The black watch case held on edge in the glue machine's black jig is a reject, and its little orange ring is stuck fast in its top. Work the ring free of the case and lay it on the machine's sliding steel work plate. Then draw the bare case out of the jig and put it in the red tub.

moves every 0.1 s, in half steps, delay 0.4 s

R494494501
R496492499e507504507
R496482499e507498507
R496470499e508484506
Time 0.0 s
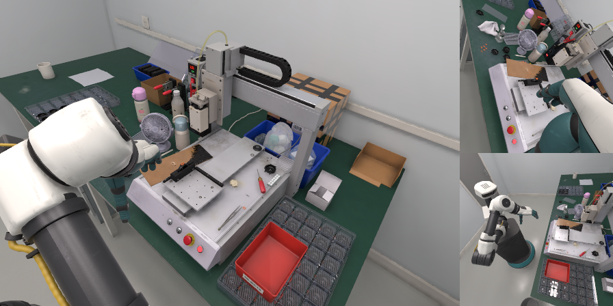C541 R456592323500600500493500600096t515488623i521606624m504606625r487607622l472604602e488591241

R497458498e508468503
R494450498e504454495
R494442501e493434483
R494438501501500498500e483424476
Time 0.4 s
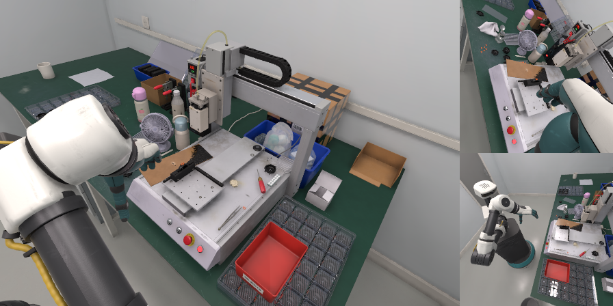C541 R456590323500600500493500600096t515488623i521606624m504606625r487607622l472604602e488590241

R494444501e492440487
R493450503e504454498
R496450505e504454501
R496452505e509458504
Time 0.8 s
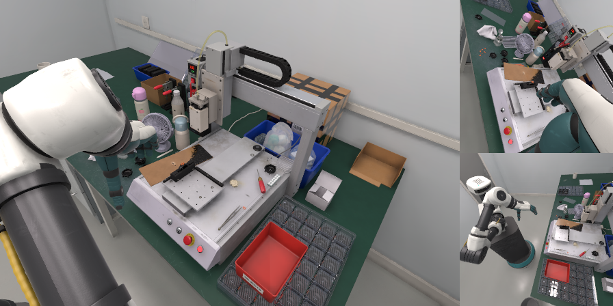C541 R456580322500600500493500600096t515488623i521606624m504606625r487607622l472604602e486578237

R495452504e506456502
R495454504e509460504
R495452504e508460503
R495454504e509460504
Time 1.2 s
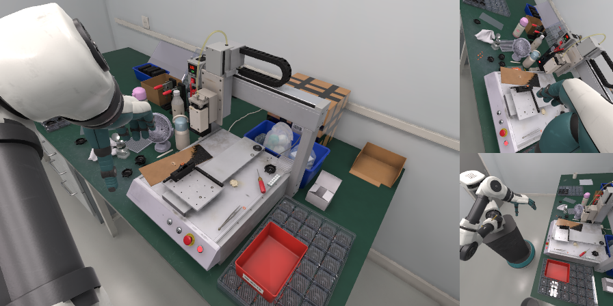C541 R456570322500600501493499600096t515488623i521606624m504606625r487607622l472604602e484563233

R495454504e506460505
R495454504e510462507
R495450504e505456504
R495452504e506458505
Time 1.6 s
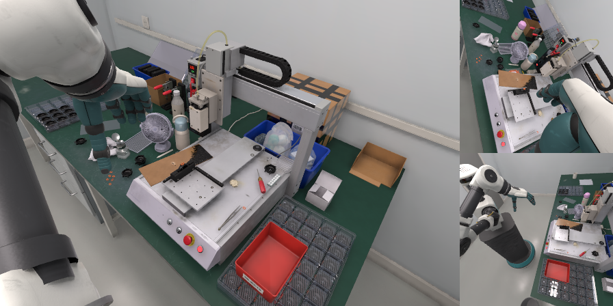C541 R456561322500600501493499600096t515488623i521606624m504606625r487607622l472604602e484552232

R495454504e508462506
R495458506499500502500e510466510
R495458506e512468511
R496464505e526488521
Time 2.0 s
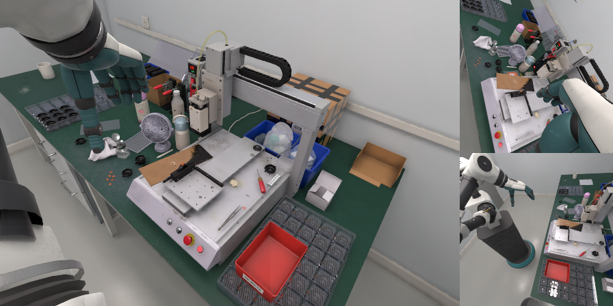C541 R456553322500600501493499600096t515488623i521606624m504606625r487607622l472604602e483542231

R495476504e535508530
R495488504e525512523
Re510508510
hold
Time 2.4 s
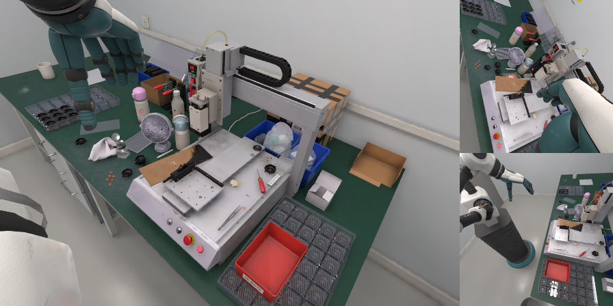C541 R456543322499600500494500600096t515488623i521606624m504606625r487607622l472604602e483532231

hold
hold
hold
Ri499500500m500495500r500499500
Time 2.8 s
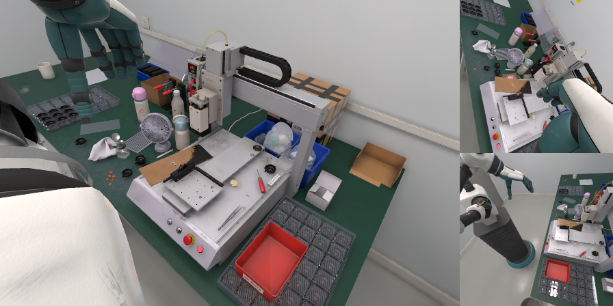C541 R456542323499600500493500600096t515488623i521606624m504606625r487607622l472604602e487532234

Ri497500500m500471496r500482501l500495503
Ri495500500m501446477r501452490l503467506
Ri495500500m502446460r502437461l507440489
Rm502467455r502455449l507441460
Rm501489470r501481460l502469454
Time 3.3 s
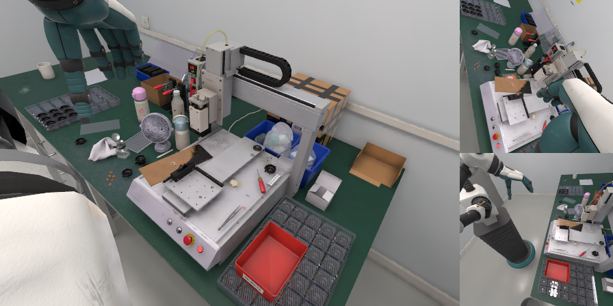C541 R456542322500600500494500600096t515488623i521606624m504605625r487607622l472604602e487532234

Rr501497479l501494468
Rr501499493l500501491
Rr501500495l501500496
Rr500500498
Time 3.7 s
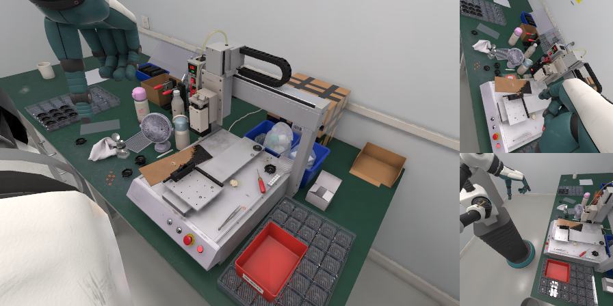C541 R456542322499600500494500600074t515488623i516605624m505549596r489548599l477557603e487532234

Rt500503501i500494501
R508490506502504494500t500512501i500483498
R521484508505508486500i500483497
R536476511508512479500t500512500i500485490
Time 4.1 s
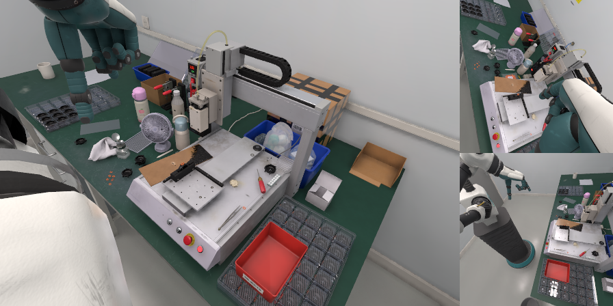C541 R456542322500600500494500600072t515488623i515605624m506544575r490540568l478539562e487532234

R546470511511516474500t500509496i501487485
R550464509513518472500t500511490i501489487
R549464508513518472500t500512483i501490492
R534472505508514481500t501510485i501491498
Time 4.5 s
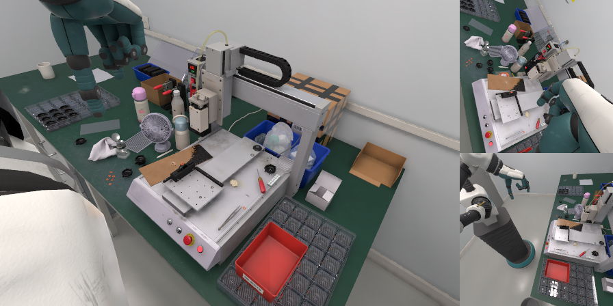C541 R460540323506600503497497600052t515499624i515588622m506544575r490540566l479539560e486531233

R509486504503506492500t501511491i502488500
Rt501510497i501488500
Rt501512499i501493500
Rt501509500i500495500
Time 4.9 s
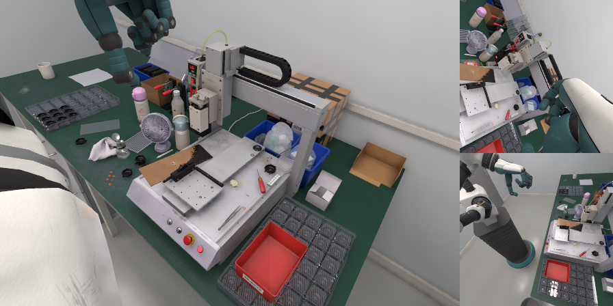C541 R471534325525596509508488599030t516513612i516573607m506544575r490540566l479539560e486531233

Rt501506500
Rt500506500i500497500
R494492505t500499500i501497499
R493492507t500505497i502491496m500500498r500501498l500500498
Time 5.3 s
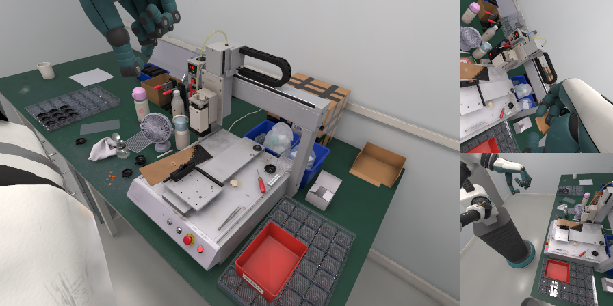C541 R472533325527596509510488599012t517526606i518562608m506544575r490540566l479539560e486530233

Rt500502500i500499500m501500500r500501500l500500499
Rt500503500i499502501
Rt500502499i499500500m500500501r500500501
Rt500501501i499502501l500500501
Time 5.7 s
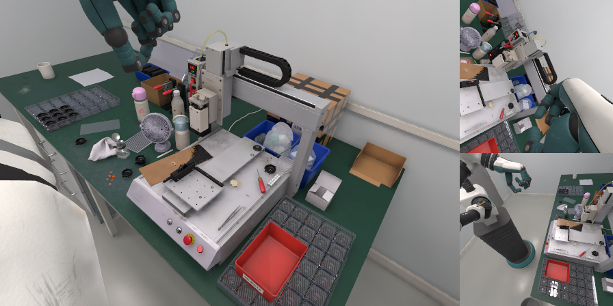C541 R472533325527596510509488599005t517531606i519559608m506544575r490540566l479539560e485530232

Rt500501501
R495494506501500498500t500500501
R499492512503500500500i500501500
R503492517504500501500
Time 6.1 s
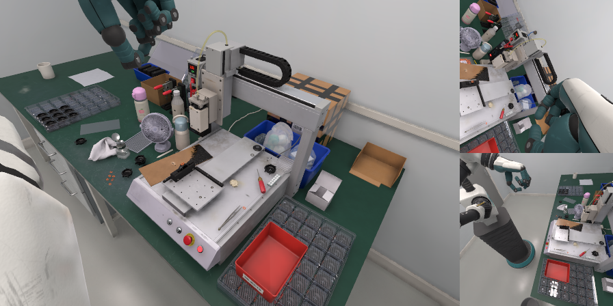C541 R472533325527596510509488599000t517535605i519557607m507544574r490540566l479539559e484529232

R508492520506500502500
R513490527507500500500
R515490533509500501500
R518490537510500503500
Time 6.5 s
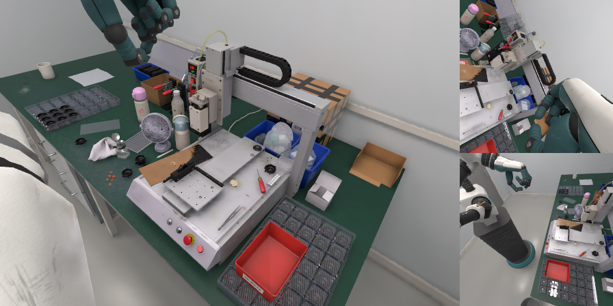C541 R472532326527596511509486599001t517535606i518559608m506544574r490540566l478539560e484528232

R520492541509500504500
R525492545511502505500
R528494550514504505500
R530498554514504505500
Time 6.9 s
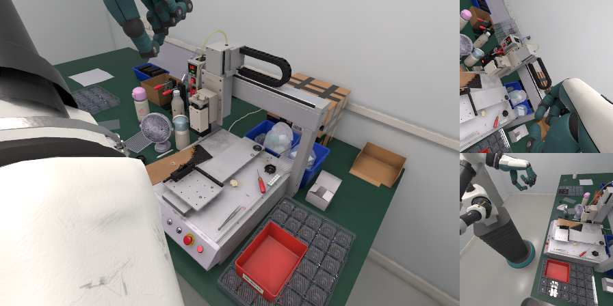C541 R476531332525595516510481598001t517535606i518559608m506544574r490540566l478539560e488532237

R532502558513506507500
R534508562514506508500
R535514564513508509500
R537522568512510511500
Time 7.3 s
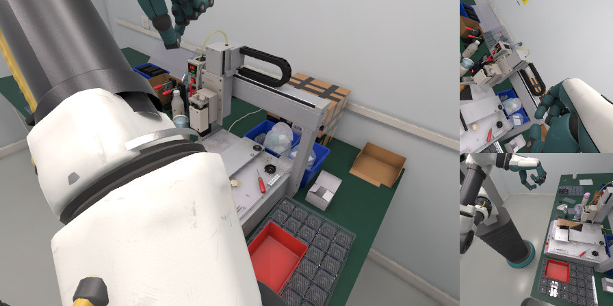C541 R482530341522595524512473595001t517535606i518559608m506544574r490540566l478539560e493540247

R538528567512512511500e505580582
R534538569511512513500e500594593
R532548572508514513500e490586586
R529558573505516511500e482578576
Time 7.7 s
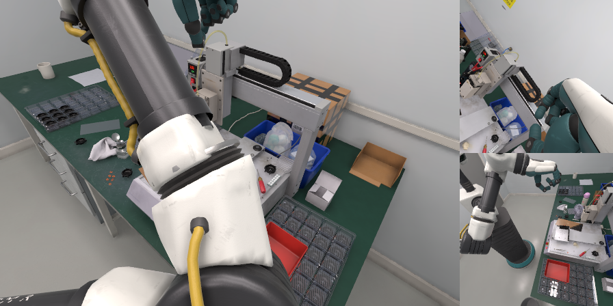C541 R489533352517593531518466592001t517535606i518559608m506544574r490540566l478539560e497551259

R526568570503516512500e476576571
R520576568502516511500e469578567
R514584567499518512500e463578565
R504590562496518512500e457574560
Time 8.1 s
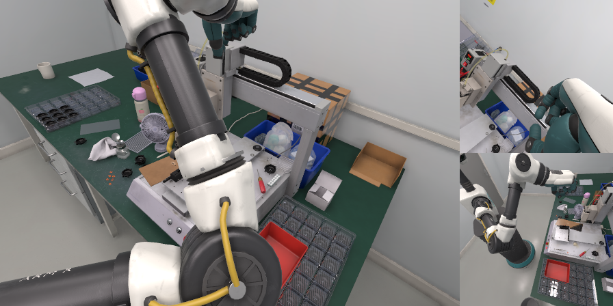C541 R497541366511592537529462588001t517535606i518559608m506544574r490540566l478539560e497567275

R498596558495518511500
R489602553493518510500
R481602548491516509500
R472604542490514507500
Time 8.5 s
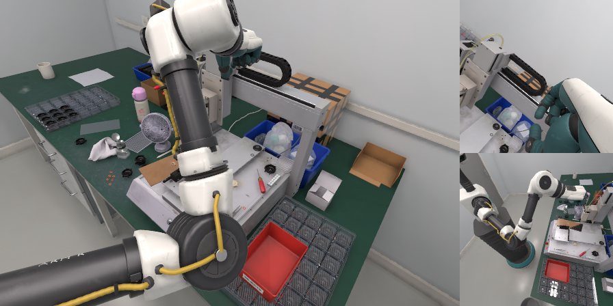C541 R502560382506593536545465582001t517535606i518559608m506544574r490540566l478539560e490583291

R467602535488514506500
R459600532487514505500
R454594526487512505500
R449590520485510504500
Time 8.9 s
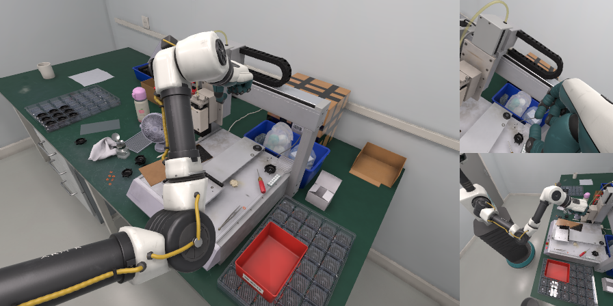C541 R500583393503595530557474578001t517535606i518559608m506544574r490540566l478539560e479598302

R447584516486508502500
R445578512486506502500
R445570508486506502500
R447562506487506501500
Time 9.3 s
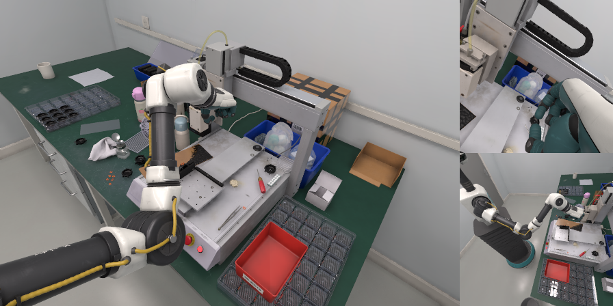C541 R491604400501598520565484575001t517535606i518559608m506544574r490540566l478539560e464610309

R450554504490504500500
R452548502490502500500
R458538500491502499500
R464530499493502500500
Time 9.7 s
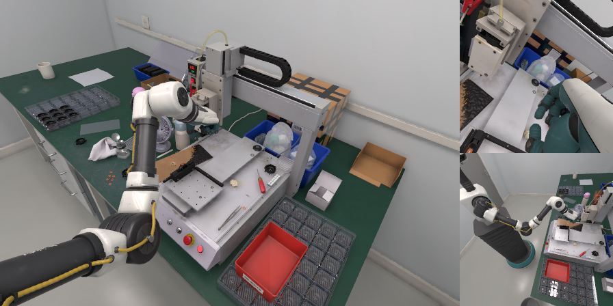C541 R481619402500599511568492573001t517535606i518559608m506544574r490540566l478539560e451618313

R470524498493500500500
R477516498
R485508497498500499500
R492502497
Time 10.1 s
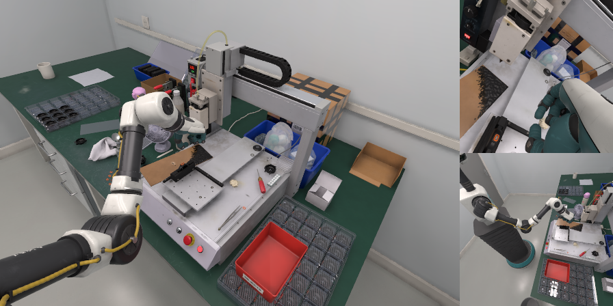C541 R471631403500600503570498572001t517535606i518559608m506544574r490540566l478539560e441622314

hold
hold
hold
hold
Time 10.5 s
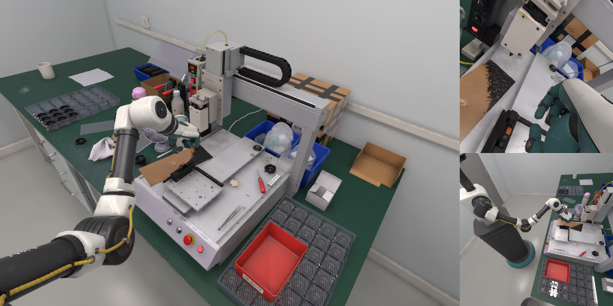C541 R467635402500600500570500572001t517535606i518559608m506544574r490540566l478539560e436624315

R499496494
R500496493
R500496493
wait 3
R492522501
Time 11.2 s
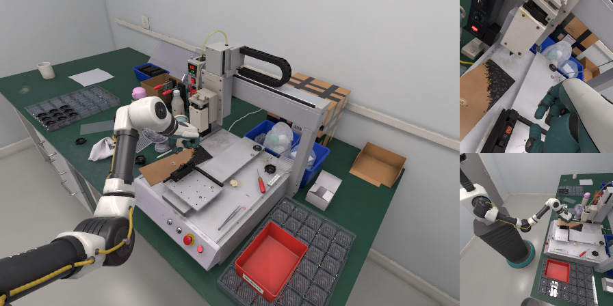C541 R467635402500600500570500572001t517535606i518559608m506544574r490540566l478539560e436624314

R485548507
R484562508
R485560507500500500500
R489546502
R496530499500500500500
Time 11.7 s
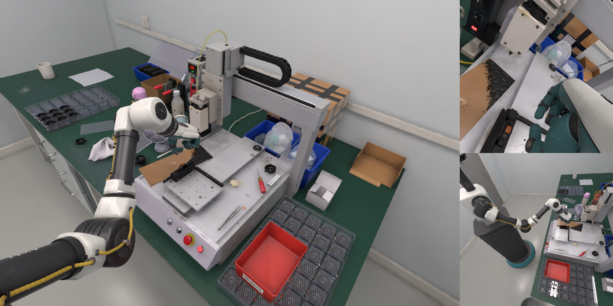C541 R467637402500600501570500572001t517535606i518559608m506544574r490540566l478539560e436625314

R498514499
hold
hold
hold
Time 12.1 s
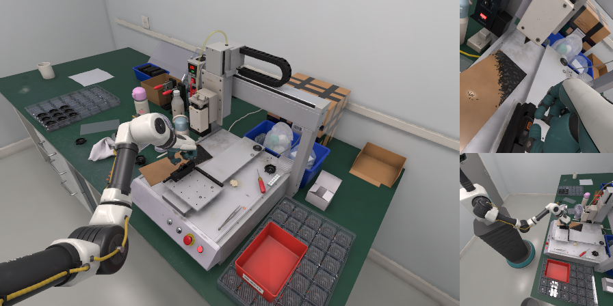C541 R465648404500600500570500572001t517535606i518559608m506544574r490540566l478539560e433628311

R495498496
R495500496
R498502496
R498502496
hold
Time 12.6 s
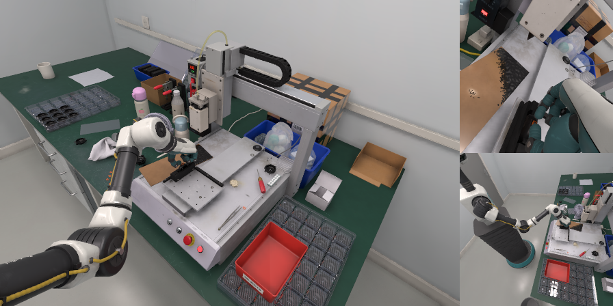C541 R465652404500600500570500572001t517535606i518559608m506544574r490540566l478539560e433628311

hold
hold
Rt500504500i500495500
Ri500499500
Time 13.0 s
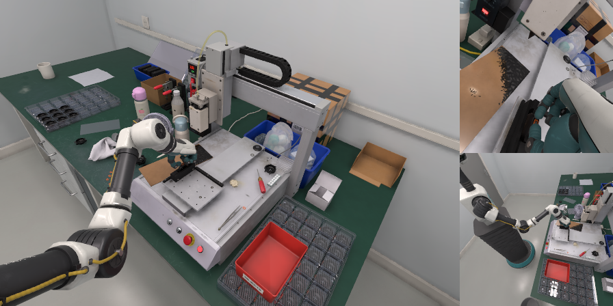C541 R464653403500600500570500572001t517535606i518559608m506544574r490540566l478539560e433629310

R498498499t500504500i500500499
Rt500501498i500498498m500500499r500500499l501500499
Ri501496498m500500497r500500497l501501498
Rl501500497
Rm500500497r500500497
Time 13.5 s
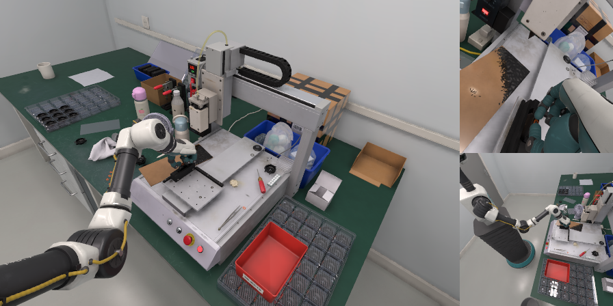C541 R464653403500600500570500572000t517537607i518559609m506543574r490540566l478539560e433629310

Rm500500497r500500497l500500498
hold
hold
R497496498500488500500
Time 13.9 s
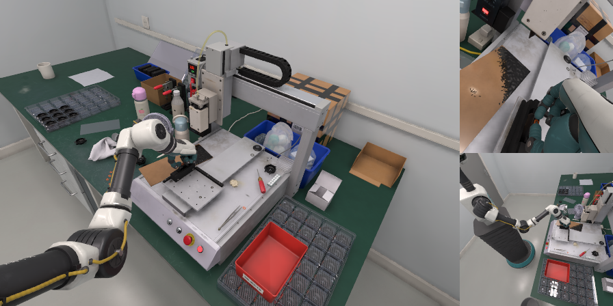C541 R464653404500600500570500572000t517536606i519558607m506544572r490540564l479539557e433629310

R497496498500476500500i500498500m500500499r500501499l500501499
R498496496500476500500
R498496496500486500500
R498496496500508500500t501502499
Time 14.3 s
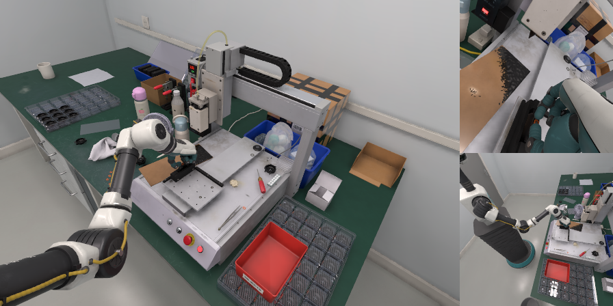C541 R464653404500600500569500572000t517535606i519558607m506544569r490540561l479539556e433629310

R498496499500526500500i500498499
R496496499500534500500
R497496498501530498500
R500498497501508498500
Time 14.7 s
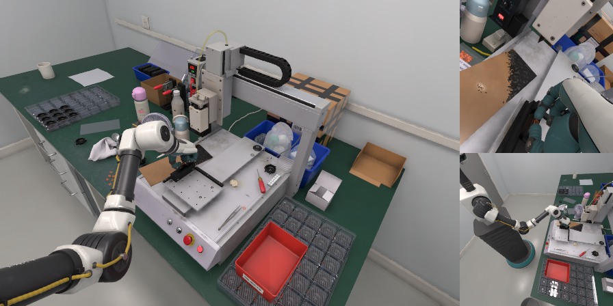C541 R464653403500600500560500580000t517536606i518558608m506544568r490541561l478540555e435629309

R500496497500488500500
R500492497500486500500
R498488499
R498482499500498500500
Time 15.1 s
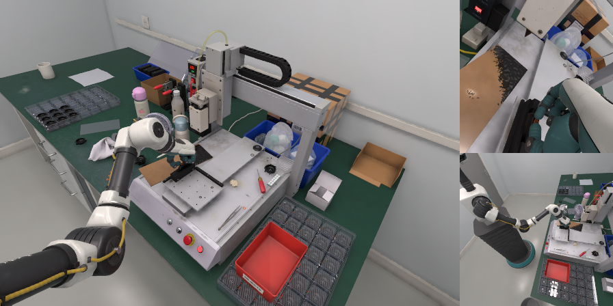C541 R464653404500600500574500567000t518536606i518558608m506544568r490541561l478540555e431628311

R497478498
R497484498
hold
hold
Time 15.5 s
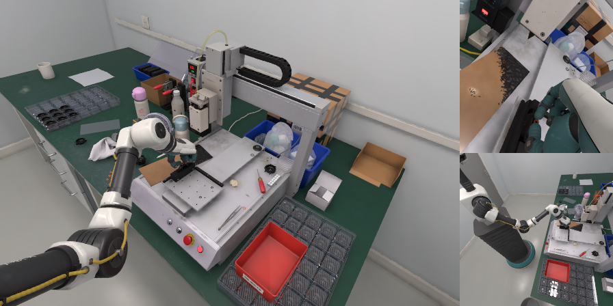C541 R464652403500600500570500572000t518536606i518558608m506544568r490541561l478540555e433629310

R515494476
R530492455
R539492439
R538496441
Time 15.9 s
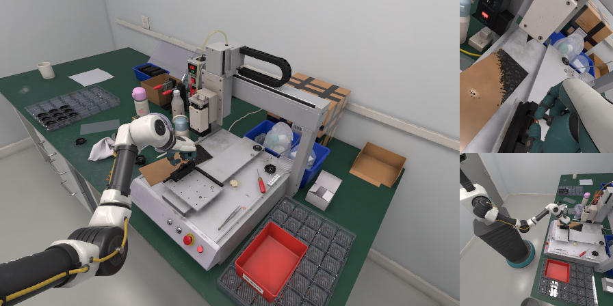C541 R464650403500600500569501572000t518536606i518558608m506544568r490541561l478540555e433628311

R532514449
R522534462
R510550480
R502552494
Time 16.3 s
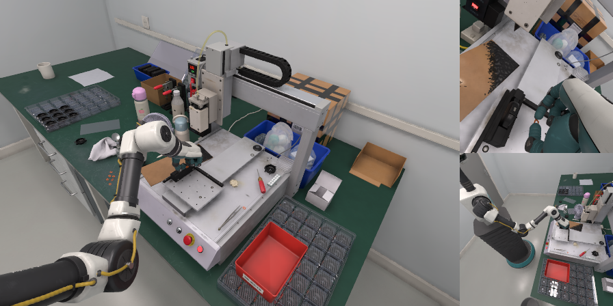C541 R469649396500600500570500572000t518536606i518558608m506544568r490541561l478540555e440631304

R500542497
R498528499t499501500
R497518498
R497512498
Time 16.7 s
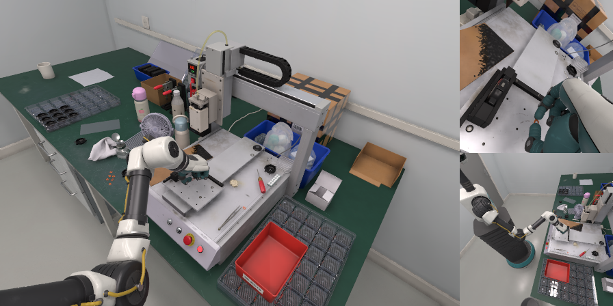C541 R475657388500600500569501572000t518536606i518558608m506544568r490541561l478540555e446634295

R498504499
R498498499
R498496499
hold
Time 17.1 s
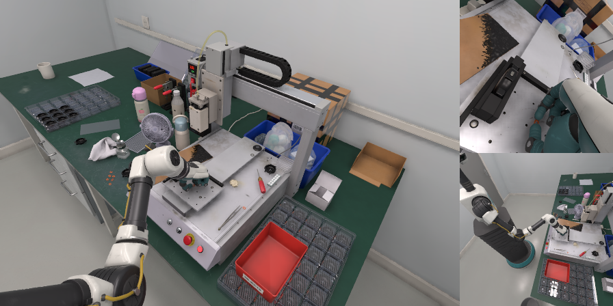C541 R475663388500600500569501572000t517535606i518558608m506544568r490541561l478540555e445635293

hold
Rt500501500i500499500
Rt500499500i500501500
Rt500496500i500504500
Rt500496501
Rt500497500i499504500m500500502r500500502l500500502
Rm500500504r500499503
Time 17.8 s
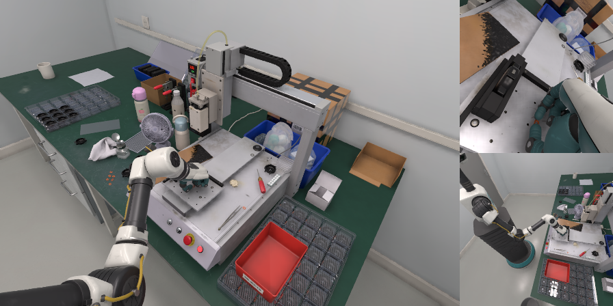C541 R475664388500600500569501572000t517535606i518558608m506544568r490541561l478540555e445636293

Rm500500505r500499504
Rm500500502l500500502
Rm500500502r500500502
hold
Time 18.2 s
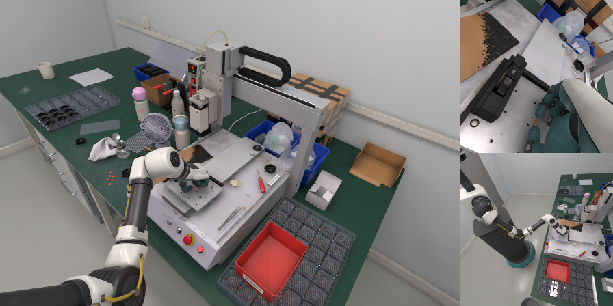C541 R475664388500600500569501572006t517532607i518562608m506544569r490541562l478540556e445636293

Rl500499501
Rl501499501
R497492498t500496500i499504499
R497470498500492493500r500500501
R496448499501482488500m500500501
R494444501500474483500i500501500
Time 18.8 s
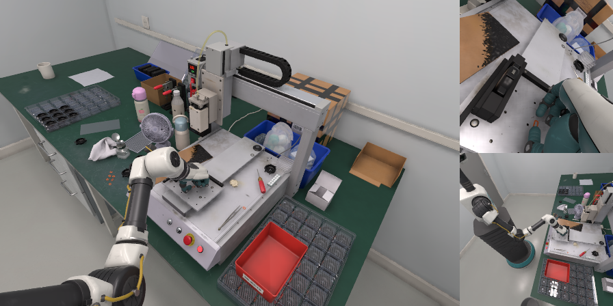C541 R475664388500600500569500572007t517532606i518563608m506543573r490540565l478540558e445636293

R493454503501470481500
R492464504501468478500
R491470506501468478500
R491472506500466480500l500500501
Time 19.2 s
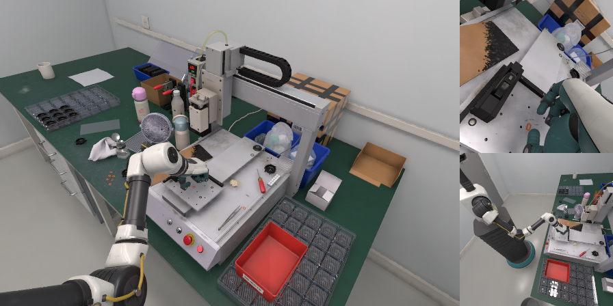C541 R475658388505600500563496577012t517528606i517567607m506543574r490540566l479539559e446635293

R492474504501466481500
R492476504502468480500
R491478506502468480500
R490478507501468478500
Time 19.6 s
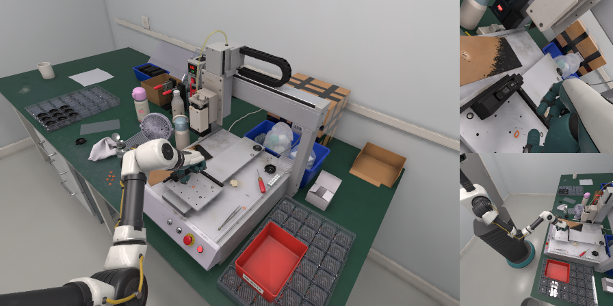C541 R474651390520598504542488590012t517528606i517567607m506543574r490540566l479539559e446635292

R490482507501468478500
R489486509502468480500
R490488510501468481500
R489490512500466480500
